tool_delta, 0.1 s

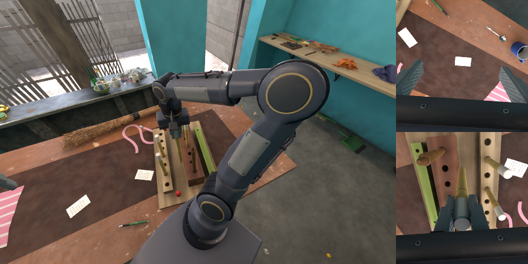R -88 465 372, 0 100 0, -97 0 -26, 19. L -449 314 68, 0 100 0, -66 0 -76, 110. Base. Head -49 50. Camera 831, 0 77 64, 100 0 0

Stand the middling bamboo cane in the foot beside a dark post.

R500462501500500500481 L501500500500500500500 B500500500
